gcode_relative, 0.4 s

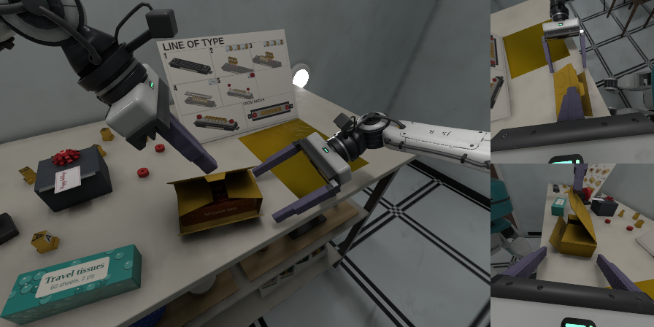R 482 -47 32, -25 85 -47, 96 28 0, 128. L 437 68 152, 13 -48 -87, -96 -28 0, 0. Base. Camera 154 1 398, 76 1 -65, 1 -100 0

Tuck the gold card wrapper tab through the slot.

T1 G91 G1 X-9.9 Y34.2 Z-10.8 A0.0 B0.0 C0.0 S117.6
T2 G91 G1 X0.0 Y0.0 Z0.0 A0.0 B0.0 C0.0 S0.9
